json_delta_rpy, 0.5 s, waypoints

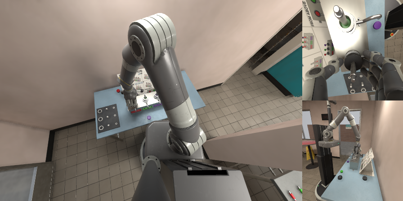R 401 311 165, 0 0 -100, -100 -6 0, 54, tips 0 -39 176, 30 37 178, 0 38 178, -30 37 178. Base. Head 0 63. Camera 3 156 944, 45 0 -89, -1 -100 0

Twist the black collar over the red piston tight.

{"arm": {"position": {"x": -0.4, "y": 0.5, "z": -0.2}, "rotation": {"roll": 0.0, "pitch": 0.0, "yaw": -14.8}, "grip": 0.22, "thumb": {"thumb_x": 0.0, "thumb_y": 13.8, "thumb_z": -3.1}, "index": {"index_x": 0.0, "index_y": -6.9, "index_z": -1.0}, "middle": {"middle_x": 0.0, "middle_y": -6.0, "middle_z": -0.8}, "ring": {"ring_x": 0.0, "ring_y": -6.9, "ring_z": -1.0}}}
